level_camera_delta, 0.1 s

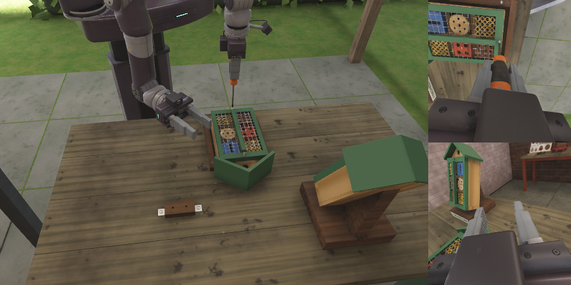R -35 544 586, 72 5 -69, -69 0 -72, 46. L 63 529 822, 0 100 0, -3 0 100, 27. Base. Camera 763, 0 71 70, 100 0 0

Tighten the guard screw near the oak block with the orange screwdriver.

R500500500 L499500499501445500490
